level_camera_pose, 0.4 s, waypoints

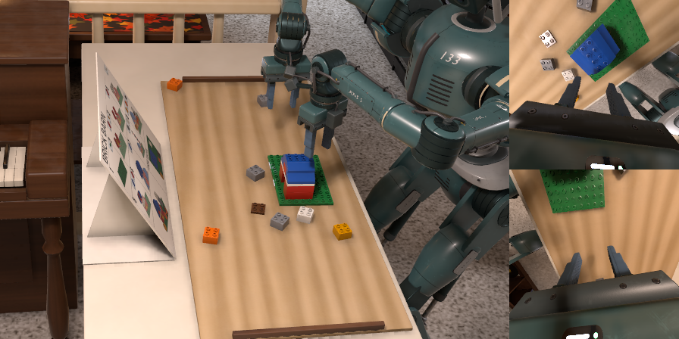R 162 1064 1743, 0 100 -1, -97 -1 -25, 48. L 236 1039 1523, 2 100 0, 72 -1 69, 48. Base. Camera 1189, 5 59 81, 100 -9 0
R541766686500600499403499475048 L559760631502600500572499569048 B500500500

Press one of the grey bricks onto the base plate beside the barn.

R535773715499600500403499474048 L534766644501600500572499569048
